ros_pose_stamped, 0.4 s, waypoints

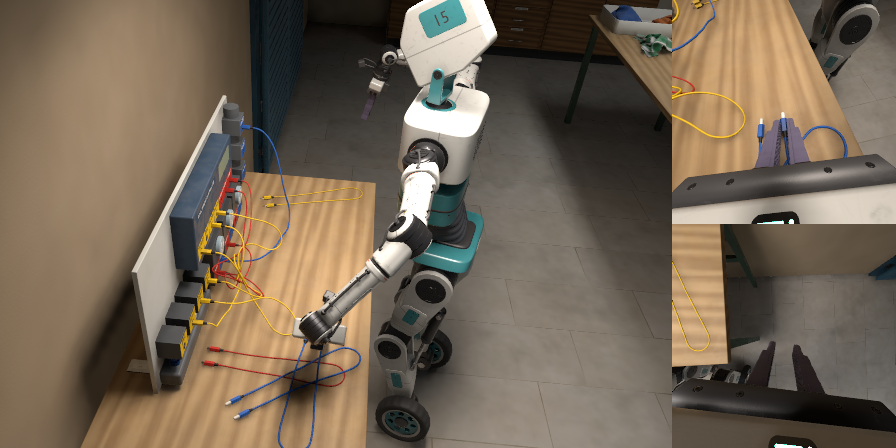R 415 -439 191, 25 2 -97, 10 -100 0, 32. L 181 575 36, 13 -62 -77, -98 -19 0, 12. Base. Camera -196 1679 1274, 25 -76 -59, -93 -35 6
right_pose: {position: {x: 0.4152, y: -0.4392, z: 0.1911}, orientation: {x: -0.991, y: -0.049, z: -0.124, w: 0.006}}
right_gripper: {position: 0.0320}
left_pose: {position: {x: 0.1806, y: 0.5747, z: 0.0355}, orientation: {x: 0.726, y: -0.599, z: 0.262, w: 0.213}}
left_gripper: {position: 0.0122}
base: {forward: 0.0000, left: 0.0000, turn_left: 0.000}

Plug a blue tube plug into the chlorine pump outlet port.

right_pose: {position: {x: 0.4151, y: -0.4393, z: 0.1911}, orientation: {x: -0.991, y: -0.049, z: -0.124, w: 0.006}}
left_pose: {position: {x: 0.1874, y: 0.5398, z: 0.0715}, orientation: {x: 0.739, y: -0.640, z: 0.160, w: 0.137}}
left_gripper: {position: 0.0000}
base: {forward: 0.0000, left: -0.0001, turn_left: 0.000}
